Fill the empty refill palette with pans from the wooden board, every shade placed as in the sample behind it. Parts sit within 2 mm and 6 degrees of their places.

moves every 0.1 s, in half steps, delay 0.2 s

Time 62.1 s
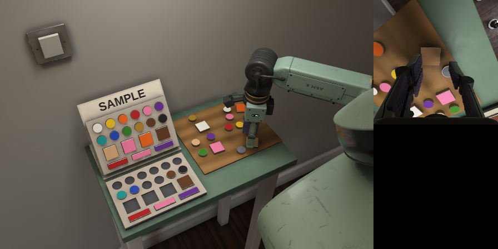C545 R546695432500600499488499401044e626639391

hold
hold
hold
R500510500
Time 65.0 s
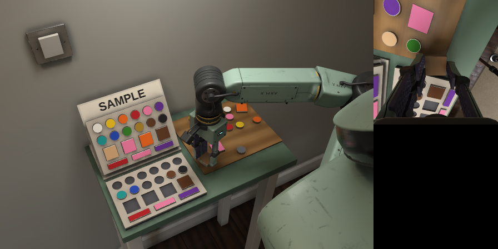C545 R511692410500600500573500432035e601639411

R420500447499442502500
R421500448499442502500
R422500446499440502500
R422500446499440502500
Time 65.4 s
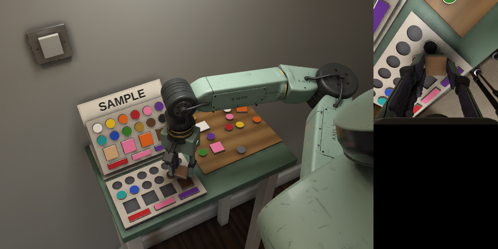C545 R492692398500600500597500474035e577640420

R420500447500440500500
R423500449500444500500
R432506454499448502500
R444512461501456503500
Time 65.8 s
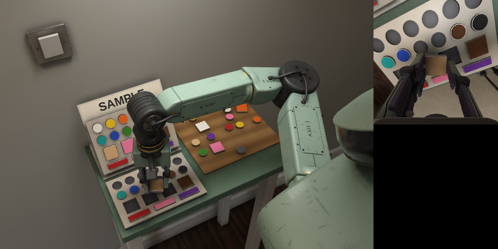C545 R478692388501600500599499512035e561640422

R459514472501468503500
R475514483500482500500
R488510493500492500500
hold
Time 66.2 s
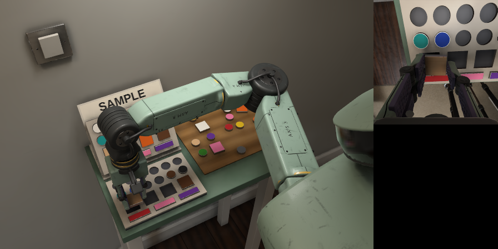C545 R466694380500600500590500543035e545642421

hold
R502500501499500502500
R500500500
R500500500
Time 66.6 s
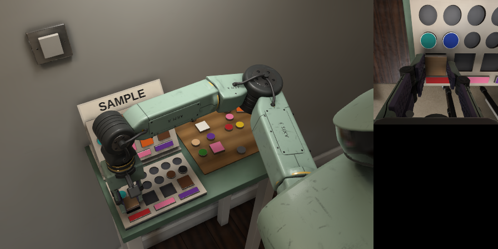C545 R464696379500600500589500546035e543643421

R501506498
R501512498
R500514500
R500512500
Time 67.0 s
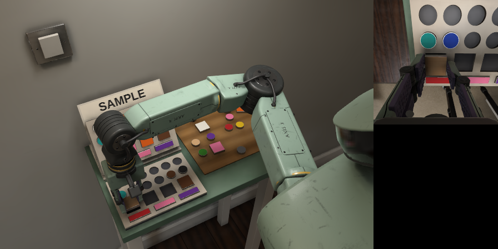C545 R464696379500600500589500546035e544643421

R500510500
R500506500500500500510
R500502500500500500504
hold
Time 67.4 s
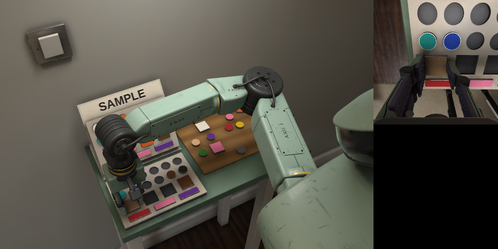C545 R464699379500600500589500546035e544644421

R500490500
R502482501500500500495
R514476508
R527476518
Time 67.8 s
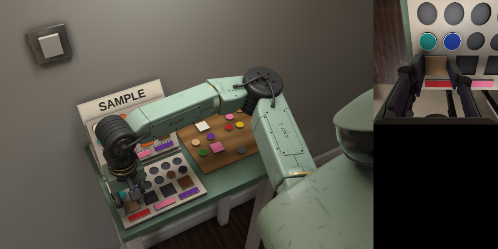C545 R464698379500600500589500546039e544644421

R547480531
R563488543
R577496555
R583500561
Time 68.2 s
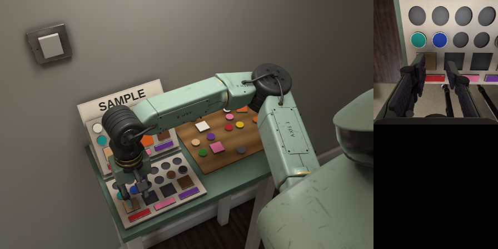C545 R471693383499600500589500546034e555643422

R583500568
R579500571
R573500574e594498480
R572500580e589482473
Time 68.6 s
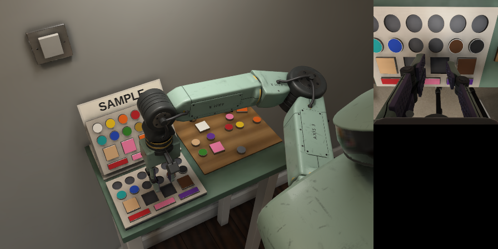C545 R488693396499600500589501546034e577646421

R566500586e578488473
R558500588
R546500593
R536500602
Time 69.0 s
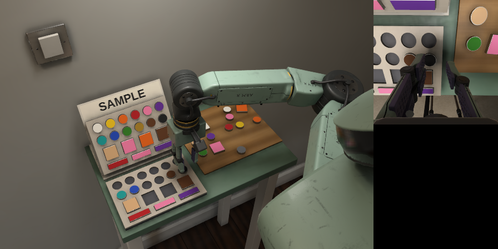C545 R503693413499600499589501546034e594645415

R524500603
R509500604
R494502603
R481502602
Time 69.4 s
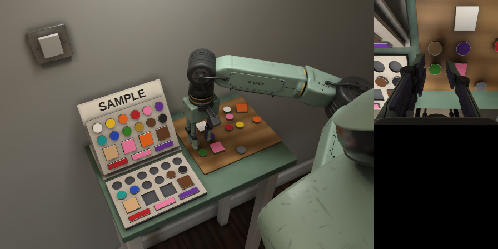C545 R509693431499600499589501546034e597647414

R473506591
R471510575
R474514550
R480516530
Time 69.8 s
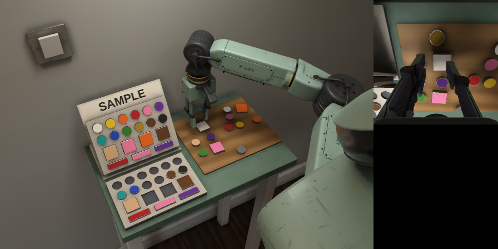C545 R507693452500600499589501546034e589647417

R488510514
R494504506
hold
hold
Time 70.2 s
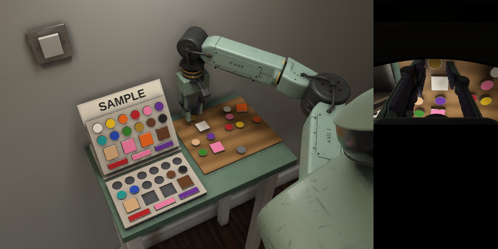C545 R504696459500600499589500546034e583648419

R498508499
R498516499
R499520497
R499516497500500500486
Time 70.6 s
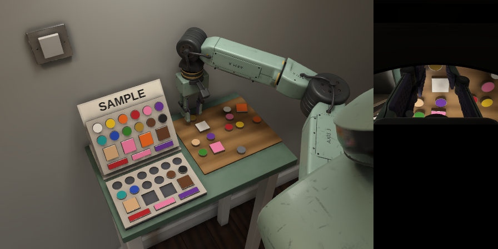C545 R503697460500600500589500546034e583648420

R500510500
hold
hold
hold
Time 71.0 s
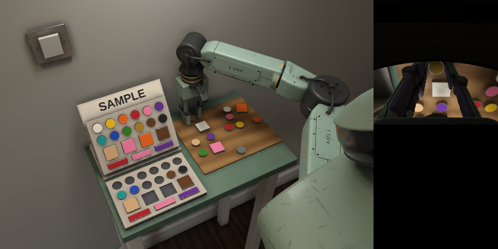C545 R503700459500600500589500546025e584650420

R500498500500500500492
R500496500
R500488500
R502478497500500500504
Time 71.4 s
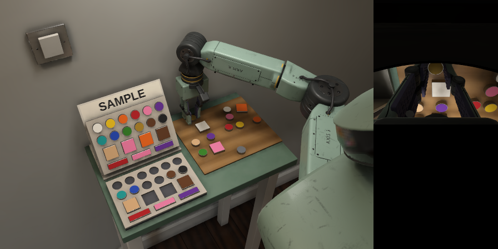C545 R503700459500600500589500546024e584650420

R506470485500506500500
R513470469500514500500
R521476443500526500500
R527484421498534499500
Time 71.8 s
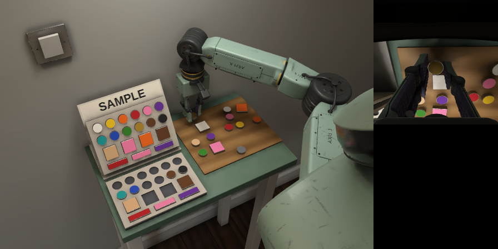C545 R504695457500600500590500544024e584648419

R523492403498540499500
R514496391498546499500
R497500385498548499500
R480500390497548501500
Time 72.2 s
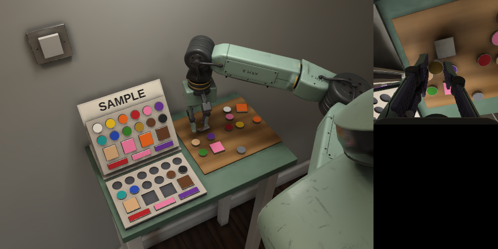C545 R509692437500600501599500515024e595644415

R459500394497548501500
R442500400497548501500
R429500411498546499500
R419502421497546501500
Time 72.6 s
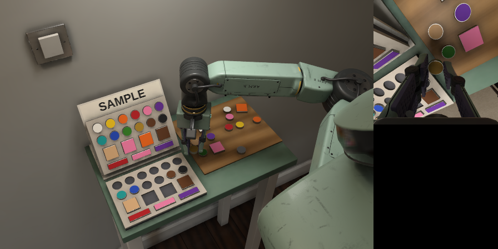C545 R501692415500600501598500481024e591639416

R419506435499542502500
R427512451499536502500
R448514470499524502500
R467514481499516502500
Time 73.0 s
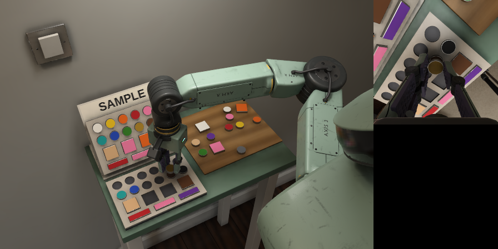C545 R487693402501600500589500455024e577635419

R484510491
hold
hold
hold
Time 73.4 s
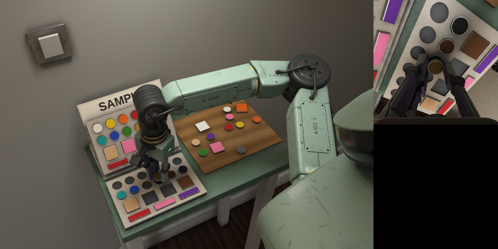C545 R481696399500600500585500447024e569634420

R500506500
R500512500
R500514500
R500512500
R500508500
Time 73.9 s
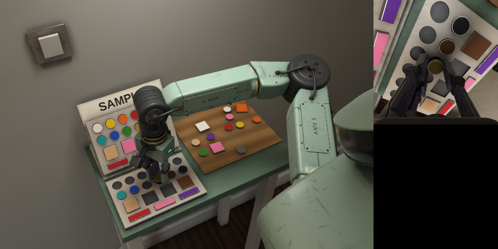C545 R481697399500600500585500447024e569635420

R500506500500500500510
R500504500500500500505
hold
hold
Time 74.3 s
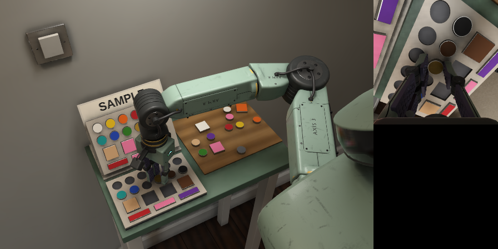C545 R481699399500600500585500447028e569636420

hold
R500492500
R502482501500502500500
R509474508500506500500
R521474516500510500500
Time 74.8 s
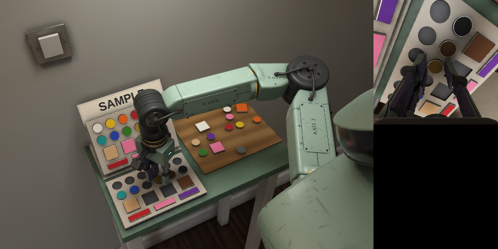C545 R481698399500600500585500447029e569635420

R538482531500518500500
R550490542500526500500
R561496551500530500500
R568498558500534500500
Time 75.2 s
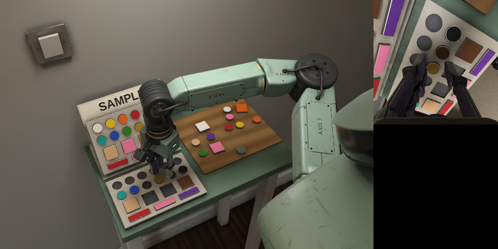C545 R485694402500600500580500440029e574633419

R570500559500536500500
R570500559501536498500
R561506551501530498500
R551512543500526500500
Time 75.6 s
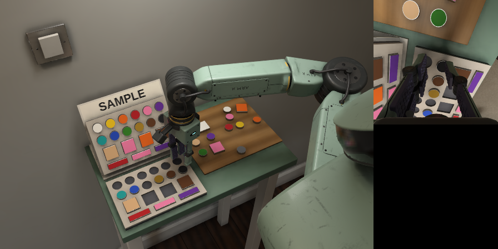C545 R499693414499600500564500423029e589633415

R538516531500518500500
R522514517500510500500
R509510508501506498500
hold
